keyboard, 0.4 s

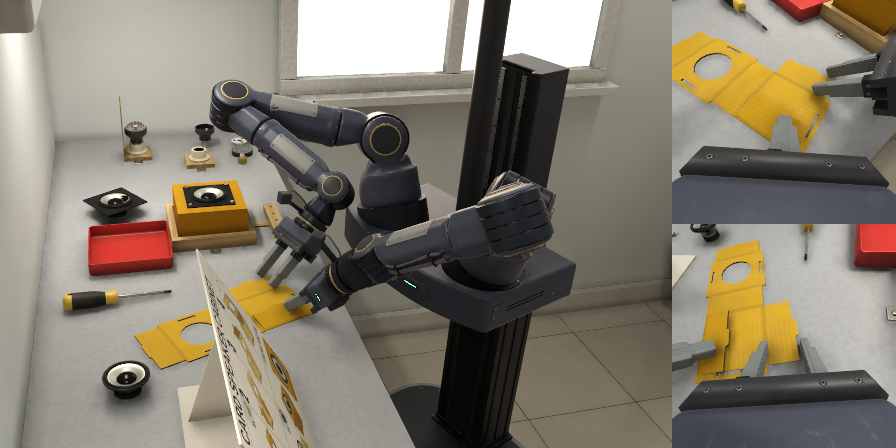R -99 836 1341, -59 69 -42, -53 7 85, 45. L -46 832 1238, -69 66 30, 41 1 91, 0. Base. Camera 854, 2 47 88, 100 -5 0

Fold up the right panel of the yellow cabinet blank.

R> d2 r4 s3 x1
